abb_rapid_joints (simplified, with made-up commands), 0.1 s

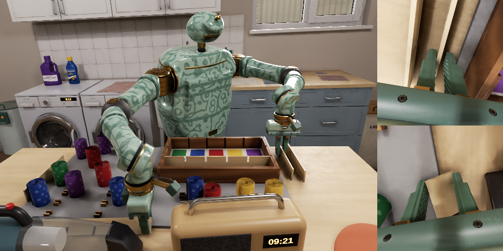R joints 90 63 -80 53 -130 114 -99, 514 -597 21, -10 8 -99, 76 -64 -12, 34. L joints 96 7 -89 75 119 -106 58, 542 -29 34, 1 0 -100, -69 -73 0, 12. Torso joints 277. Base. Camera 1014 -837 504, -73 58 -37, 63 77 -4
T_ROB_R: MoveAbsJ [90.2,63.5,-80.4,52.5,-129.5,114.5,-98.8], v10, fine, tool0;
T_ROB_R: g_MoveTo 33.9;
T_ROB_L: MoveAbsJ [95.5,6.6,-89.4,74.6,118.8,-106.0,58.2], v10, fine, tool0;
T_ROB_L: g_MoveTo 12.3;
Set_torso [277.1];
Set_base [0.0,0.0,0.0];

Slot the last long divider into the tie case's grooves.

T_ROB_R: MoveAbsJ [90.0,63.2,-80.5,52.2,-129.4,114.3,-99.0], v20, fine, tool0;
T_ROB_R: g_MoveTo 33.5;
T_ROB_L: MoveAbsJ [95.5,6.2,-89.3,73.9,118.7,-106.0,57.9], v30, fine, tool0;
Set_base [0.0,0.1,0.0];
